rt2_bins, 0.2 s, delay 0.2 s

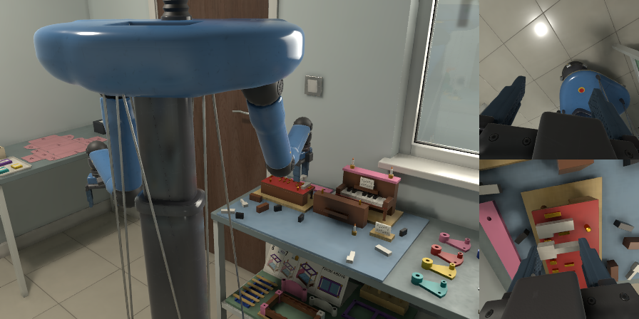R 581 -325 853, 0 0 -100, -87 49 0, 55. L 310 440 809, 0 0 -100, 30 -95 0, 94. Base. Camera -1043 -350 1563, 92 16 -37, 17 -99 -1

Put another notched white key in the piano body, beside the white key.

0 128 128 126 128 128 128 126 128 128 128 128 128 128 0 128 128 128
